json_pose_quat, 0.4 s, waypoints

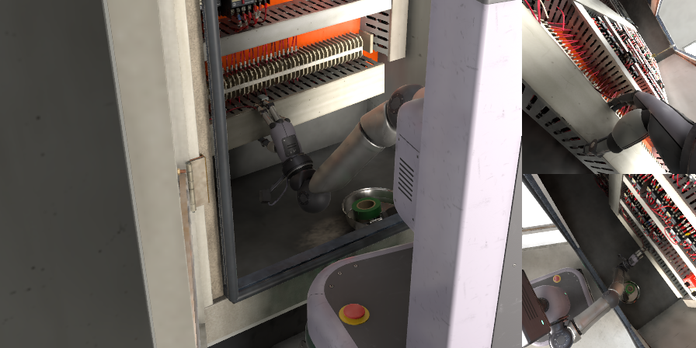R 624 108 315, 98 20 1, -1 3 100, 68, tips 13 -2 105, 19 79 105, 5 79 105, -9 37 47. Camera -789 563 1066, 82 -26 -51, -33 -94 -4
{"arm": {"position": [0.624, 0.108, 0.315], "rotation": [0.456, 0.437, 0.552, 0.544], "gripper": 0.068, "thumb": [0.013, -0.002, 0.105], "index": [0.019, 0.079, 0.105], "middle": [0.005, 0.079, 0.105], "ring": [-0.009, 0.037, 0.047]}}

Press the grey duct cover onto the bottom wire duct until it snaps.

{"arm": {"position": [0.625, 0.108, 0.315], "rotation": [0.456, 0.436, 0.553, 0.544], "gripper": 0.077, "thumb": [0.013, -0.007, 0.104], "index": [0.019, 0.084, 0.105], "middle": [0.005, 0.084, 0.105]}}
